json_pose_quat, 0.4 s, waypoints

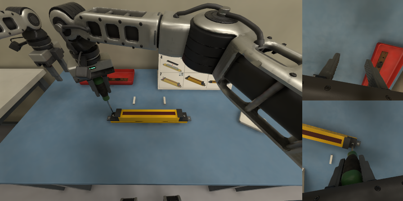R 422 155 180, 0 -1 -100, -43 90 -1, 29. L 570 377 152, 1 0 -100, 100 -5 1, 57. Base. Head -2 49. Camera 118 -3 465, 66 -3 -75, -4 -100 0
{"right": {"position": [0.422, 0.155, 0.180], "rotation": [0.001, -0.219, 0.976, -0.003], "gripper": 0.029}, "left": {"position": [0.570, 0.377, 0.152], "rotation": [0.003, 0.723, 0.691, 0.002], "gripper": 0.057}, "base": [0.000, 0.000, 0.000], "head": [-0.042, 0.850]}

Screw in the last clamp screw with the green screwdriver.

{"right": {"position": [0.421, 0.155, 0.181], "rotation": [-0.002, -0.632, 0.775, -0.003], "gripper": 0.019}, "left": {"position": [0.570, 0.377, 0.151]}}
